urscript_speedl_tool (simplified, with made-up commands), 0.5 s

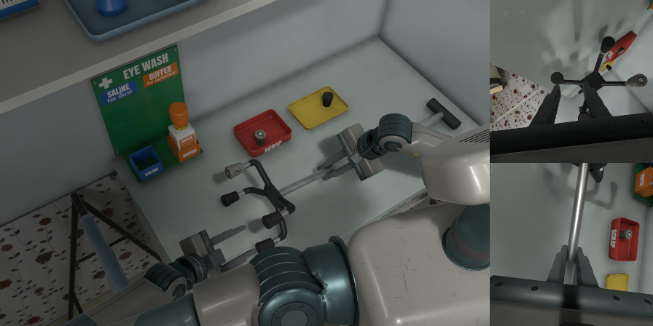R 210 1169 808, -48 86 18, -45 -42 79, 18. L -3 1130 584, 61 49 62, -42 -46 78, 48. Base. Camera 1227, 0 81 58, 100 0 0

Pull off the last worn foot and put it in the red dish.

right: speedl(in_tool([0.000, 0.002, 0.001, 0.00, 0.00, 0.00]), a=5)
right: rq_move(254)
left: speedl(in_tool([-0.015, 0.143, -0.012, -0.01, 0.00, 0.01]), a=5)
left: rq_move(154)
set_base([0.000, 0.000, 0.000])
